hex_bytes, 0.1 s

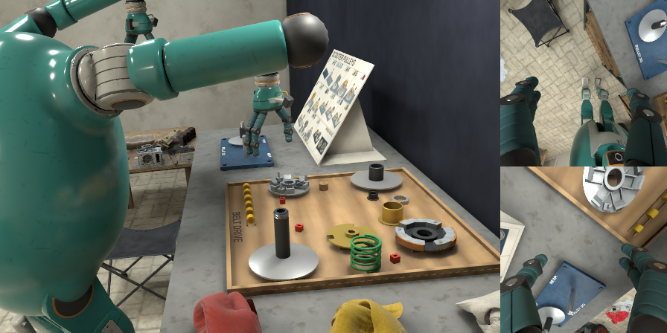R 30 346 1128, 1 100 0, -74 1 -67, 110, tips 0 -64 146, 12 63 147, -12 63 147. L -333 157 1419, 0 100 0, 86 0 -52, 126, tips 0 75 145, 12 -74 147, -12 -74 147. Base. Camera 441, -2 34 94, 100 7 0

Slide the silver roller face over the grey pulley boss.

90A8788117FB80086320E800800800800800800800800800800800800800800800000800800800800800800800800800800800800
